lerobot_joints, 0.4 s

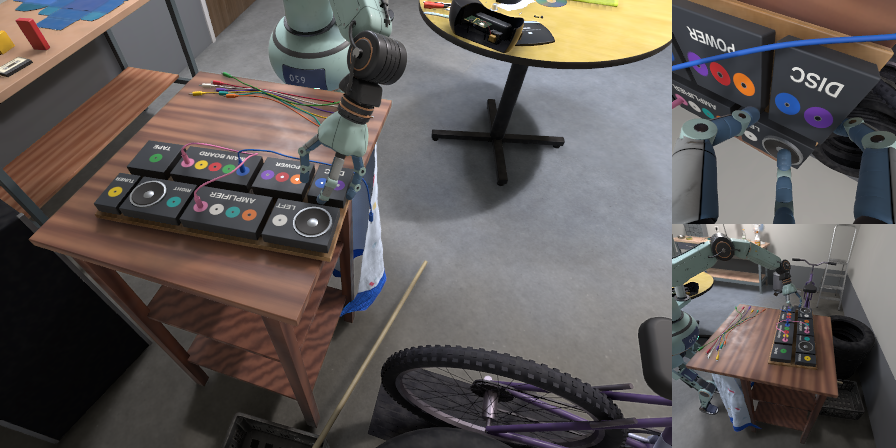R joints -31 49 58 -39 60 -27, 635 256 928, 38 -32 -87, 29 93 -22, 74, tips 0 -38 147, 35 47 144, -33 19 147. Torso joints 245. Base. Camera 1146 455 1478, -60 -21 -77, -27 96 -5
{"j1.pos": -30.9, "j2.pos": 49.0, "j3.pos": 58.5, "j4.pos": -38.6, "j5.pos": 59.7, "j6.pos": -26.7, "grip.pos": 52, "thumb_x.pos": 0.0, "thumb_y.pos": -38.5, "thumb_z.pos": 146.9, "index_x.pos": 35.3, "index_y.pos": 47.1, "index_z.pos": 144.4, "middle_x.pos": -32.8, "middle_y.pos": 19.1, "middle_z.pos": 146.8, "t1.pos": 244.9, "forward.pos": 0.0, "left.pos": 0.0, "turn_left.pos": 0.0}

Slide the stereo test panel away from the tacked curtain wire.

{"j1.pos": -30.2, "j2.pos": 49.3, "j3.pos": 59.1, "j4.pos": -41.2, "j5.pos": 60.1, "j6.pos": -26.7, "grip.pos": 39, "thumb_x.pos": 0.0, "thumb_y.pos": -38.8, "thumb_z.pos": 147.0, "index_x.pos": 11.5, "index_y.pos": -19.2, "index_z.pos": 127.4, "middle_x.pos": -32.9, "middle_y.pos": 19.1, "middle_z.pos": 146.7, "t1.pos": 244.9, "forward.pos": 0.0, "left.pos": 0.1, "turn_left.pos": 0.0}
